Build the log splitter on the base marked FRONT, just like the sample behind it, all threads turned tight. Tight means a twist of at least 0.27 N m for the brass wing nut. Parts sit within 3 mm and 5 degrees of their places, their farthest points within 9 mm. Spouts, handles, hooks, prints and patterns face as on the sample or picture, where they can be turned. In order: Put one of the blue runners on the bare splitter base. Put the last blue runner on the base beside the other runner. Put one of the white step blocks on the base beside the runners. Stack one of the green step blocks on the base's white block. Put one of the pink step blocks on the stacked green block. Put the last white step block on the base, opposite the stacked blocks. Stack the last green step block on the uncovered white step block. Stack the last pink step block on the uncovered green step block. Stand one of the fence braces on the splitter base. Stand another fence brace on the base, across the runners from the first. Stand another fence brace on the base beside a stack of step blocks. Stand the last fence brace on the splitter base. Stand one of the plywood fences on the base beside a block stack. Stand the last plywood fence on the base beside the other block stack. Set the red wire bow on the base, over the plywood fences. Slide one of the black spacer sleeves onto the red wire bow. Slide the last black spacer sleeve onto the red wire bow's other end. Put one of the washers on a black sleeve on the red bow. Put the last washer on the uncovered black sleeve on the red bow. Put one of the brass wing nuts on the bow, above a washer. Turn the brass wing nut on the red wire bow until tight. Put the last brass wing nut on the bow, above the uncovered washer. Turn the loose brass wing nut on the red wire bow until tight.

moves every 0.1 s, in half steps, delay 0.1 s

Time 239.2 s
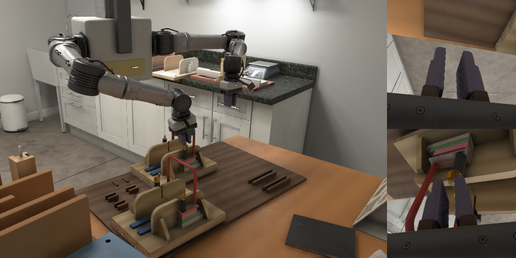C522 R497635558513597520426523437012e419564519 L546617622500600500424500434018e557556702

R500500500484388477500e500500500
R500502500484386477500
R500500500484384477500
R500500500484386477500
R500500500484386477500
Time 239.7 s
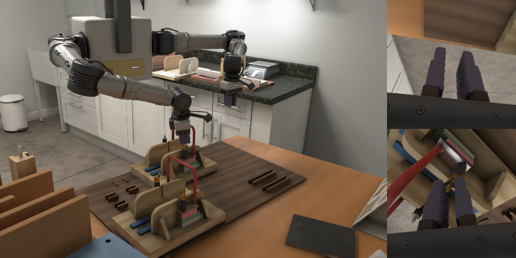C522 R497635558514597520523517404012e418565519 L546617622500600500424500434018e557556702

R500500500482386478500
R500500500482386478500
R500500500484386477500e499496499
R500500500484386477500
R500498500484384477500
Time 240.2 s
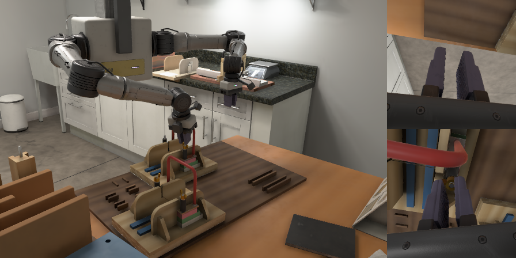C522 R497635558514597520596492472012e418566519 L546617622500600500424500434018e557557702

R500498500484384477500
R500502500484392479500
R500514500488428486500
R500526500496464493500
R500520500
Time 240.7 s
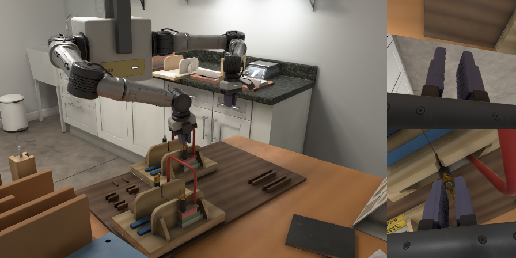C522 R497637558514597520585478548012e418568519 L546617622500600500424500434018e557557702

hold
hold
R500500500
R500500500501508501500
R500500500506546508500
R500500500512586517500e504494501
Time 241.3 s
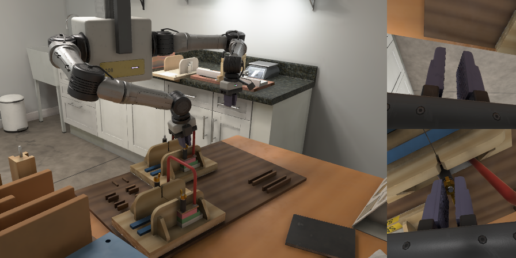C522 R497638558514597520588479543012e418569519 L546617622500600500424500434018e557557702

R500500500515606522500
R500500500516610523500
R500502500518612522500
R500500500516612521500
R500500500515610522500e499492499
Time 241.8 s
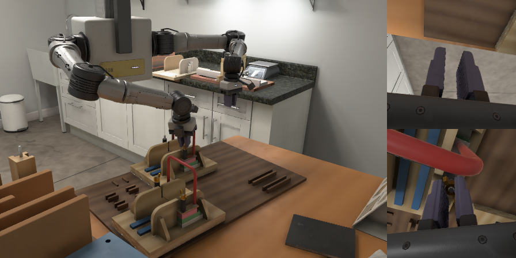C522 R497638558514597520586498449012e418569519 L546617622500600500424500434018e557556702

R500500500516610523500
R500500500516610523500
R500500500515612522500
R500500500515612522500
R499500501516610521500
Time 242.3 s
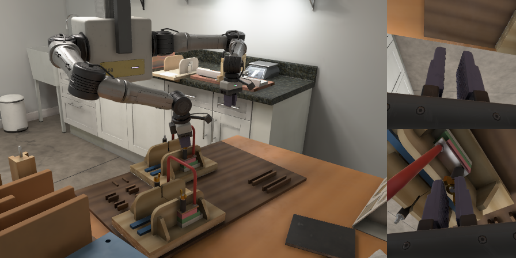C522 R497638558514597519500520402012e418568520 L546617622500600500424500434018e557556702

R499500501518610522500e499494499
R500500500516612523500
R500500500516612523500
R500500500513598521500
R500488500504536507500
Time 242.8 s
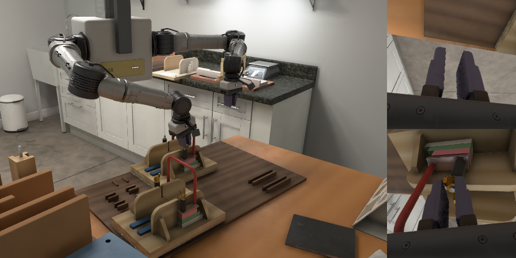C522 R497638558514597520414522453012e418567520 L546617622500600500424500434018e557556702

R500478500496466493500
R500480500488416483500
R500492500484394479500
R500500500484386477500
R500500500484386477500
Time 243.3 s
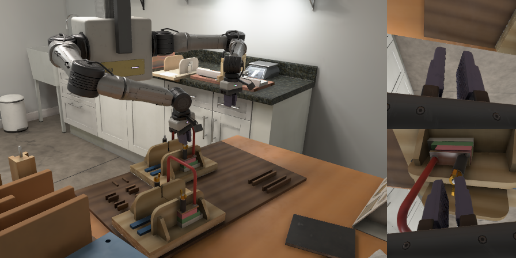C522 R497635558514597520450524416012e418566519 L546617622500600500424500434018e557556702

R500500500484386477500e500498500
R500500500484386477500
R500500500484386477500
R500500500484386477500
R500500500482386478500
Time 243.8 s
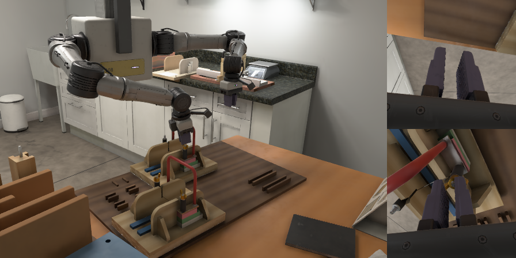C522 R497635558514597520553510415012e418567519 L546617622500600500424500434018e557556702

R500500500482386478500
R500500500484384477500
R500502500485384478500e500498500
R500500500484386477500
R501502501485394478500
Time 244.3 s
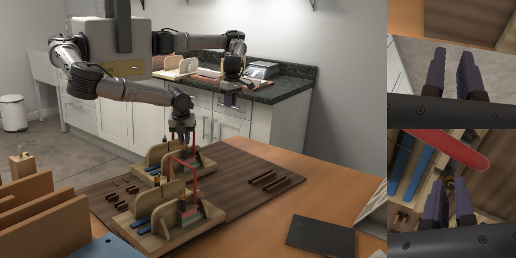C522 R497635558514597520599485505012e418567519 L546617622500600500424500434018e557556702

R500514500488426486500
R500524500496472496500
R500518500504534507500
R500508500512584517500
R500500500516606521500
